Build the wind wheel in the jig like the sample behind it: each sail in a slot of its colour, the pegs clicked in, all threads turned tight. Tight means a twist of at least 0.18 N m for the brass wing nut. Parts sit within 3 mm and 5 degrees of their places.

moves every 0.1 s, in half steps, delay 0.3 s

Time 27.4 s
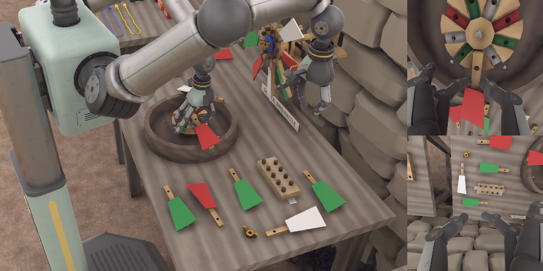C539 R569670489499600500448500585023t500478645i523600631m500519646r477600631e508589444 L496737556494599491593509536009t500515643i523422645m500489646r477416643e458627612

L496516502t500492497m500513495r500499499
L496512504500500498500t500501500m500501500r500501500
Lm500499500
Lt500501500
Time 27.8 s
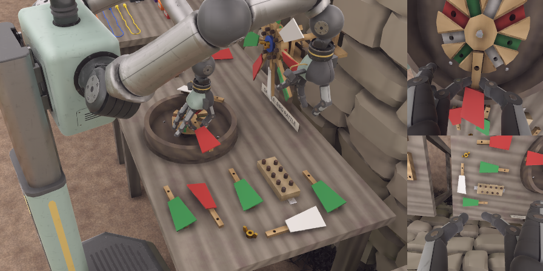C539 R569670489499600500448500585023t500478645i523600631m500519646r477600631e508589444 L496741556494599490593510536009t500515643i523422645m500488646r477415643e459629612

Lm500500499r500499500
Lt500503500i500495498m500497499r500496498
L498500500t500504500m500496500
Lt500504500i500497498m500496500
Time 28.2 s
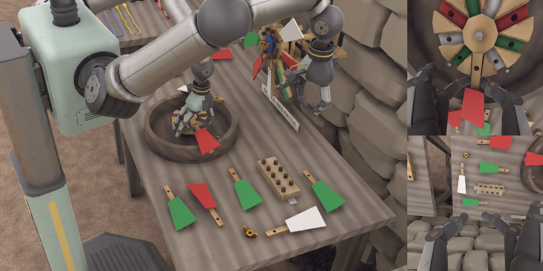C539 R569670489499600500448500585023t500478645i523600631m500519646r477600631e508589444 L496742557494599491593509536014t500517644i523422645m500486647r477416643e459630612

Li500491494m500497500r500493495
Li500487492m500498500r500488491
Lt500500501i500484490r500490493
Li500488491r500492494
